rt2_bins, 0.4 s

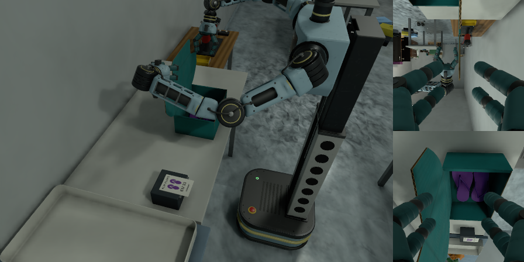R 522 -199 1050, 6 38 -92, -100 1 -6, 60, tips 19 -38 131, 19 38 131, -19 38 131, -19 -38 131. L 580 155 1130, -1 -93 -38, 100 -1 0, 36, tips 19 26 132, 19 -26 131, -19 -26 131, -19 26 131. Base. Camera 192 1078 1709, 21 -71 -68, -96 -28 -1

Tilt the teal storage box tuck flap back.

0 158 105 127 143 135 128 118 128 128 128 128 128 128 128 128 128 128 128 128 129 128 128 128 128 128 173 128 128 128 128 128 128 128 128 128 128 128 128 128 128 128
